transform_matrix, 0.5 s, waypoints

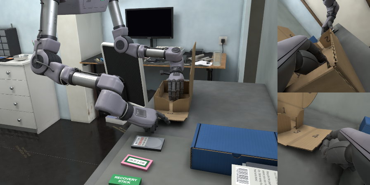R 455 -292 841, 5 46 -88, 94 28 20, 0, tips 32 78 94, 27 114 120, 5 40 64, -11 37 59, -27 36 55. L 455 4 854, 10 -47 -88, -17 86 -48, 0, tips 15 -51 122, 21 -56 126, 5 -51 124, -11 -51 122, -29 -52 109. Base. Camera 753 -1077 1297, -38 86 -34, 92 38 -5
right matrix: -0.346 0.937 0.049 0.455 0.839 0.285 0.464 -0.292 0.421 0.202 -0.884 0.841; gripper: 0.000; thumb: 0.032 0.078 0.094; index: 0.027 0.114 0.120; middle: 0.005 0.040 0.064; ring: -0.011 0.037 0.059; little: -0.027 0.036 0.055
left matrix: -0.981 -0.166 0.103 0.455 -0.195 0.862 -0.467 0.004 -0.011 -0.478 -0.878 0.854; gripper: 0.000; thumb: 0.015 -0.051 0.122; index: 0.021 -0.056 0.126; middle: 0.005 -0.051 0.124; ring: -0.011 -0.051 0.122; little: -0.029 -0.052 0.109
base: 0.000 0.000 0.000

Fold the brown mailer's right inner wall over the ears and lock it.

right matrix: -0.329 0.944 0.024 0.452 0.732 0.239 0.638 -0.270 0.597 0.228 -0.769 0.864; index: 0.027 0.115 0.120; ring: -0.011 0.037 0.058
left matrix: -0.981 -0.171 0.091 0.451 -0.193 0.866 -0.461 0.004 0.000 -0.469 -0.883 0.844; thumb: 0.019 -0.075 0.108; index: 0.019 -0.038 0.118; middle: 0.005 -0.041 0.121; ring: -0.012 -0.051 0.122; little: -0.029 -0.053 0.109
